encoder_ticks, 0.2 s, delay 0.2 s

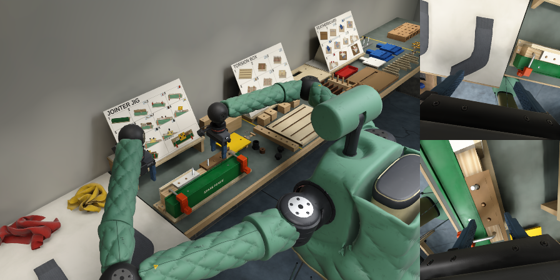R joints 87 33 -85 113 89 -94 -5, 676 -21 125, 0 0 -100, 100 -8 0, 62. L joints 104 77 -86 121 101 -103 45, 599 451 273, 0 0 -100, 0 -100 0, 110. Torso joints 625. Base. Camera -410 1044 1264, 60 -56 -58, -70 -72 -3
3041,2427,1078,3338,3057,982,1986,62,3230,2928,1070,3422,3202,873,2559,110,625,0,0,2048

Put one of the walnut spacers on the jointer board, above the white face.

3047,2536,1084,3395,3071,979,2237,46,3231,2927,1070,3421,3203,872,2559,110,624,0,0,2048
